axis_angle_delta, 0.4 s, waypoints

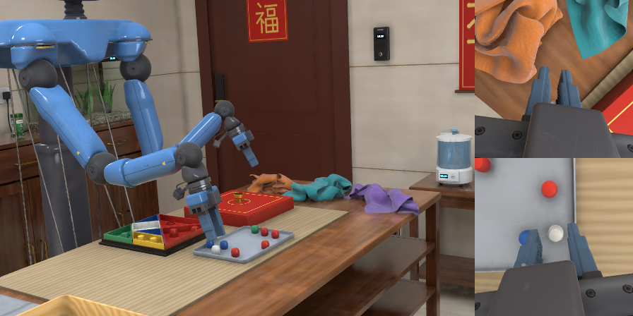R 697 -177 889, 29 4 -96, 11 -99 0, 34. L 413 454 952, 35 26 -90, 55 -83 -2, 13. Base. Camera 1698 -1468 1386, -57 80 -18, 82 57 -6

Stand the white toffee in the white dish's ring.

right position: 0.1 0.0 -2.9; rotation: -0.28 -0.96 -0.09 0.1
left position: 0.0 0.0 0.0
base: 0.0 0.0 0.0
